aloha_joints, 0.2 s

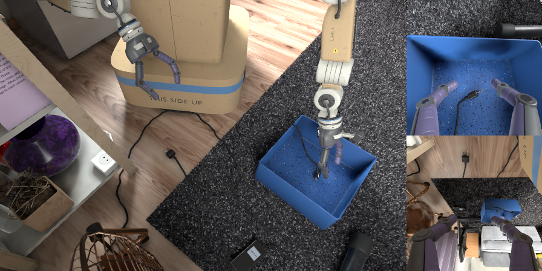R joints 46 17 -61 105 -34 -55 -41, 404 29 296, 36 53 -77, -83 56 0, 64, tips 0 -41 146, 0 40 146. L joints 64 35 -119 33 -3 -13 -104, 474 548 89, 43 31 -85, 78 -59 18, 62, tips 0 40 146, 0 -39 146. Torso joints 27. Camera 902 217 792, -57 -10 -82, -15 99 -1
[1.108, 0.607, -2.074, 0.582, -0.056, -0.230, -1.824, 0.49, 0.000, 0.040, 0.146, 0.000, -0.039, 0.146, 0.797, 0.289, -1.062, 1.837, -0.595, -0.951, -0.715, 0.51, 0.000, -0.041, 0.146, 0.000, 0.040, 0.146, 0.027]

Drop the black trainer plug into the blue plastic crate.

[1.108, 0.607, -2.074, 0.582, -0.057, -0.230, -1.824, 0.49, 0.000, 0.040, 0.146, 0.000, -0.039, 0.147, 0.797, 0.289, -1.062, 1.837, -0.595, -0.951, -0.715, 0.51, 0.000, -0.041, 0.146, 0.000, 0.040, 0.146, 0.027]
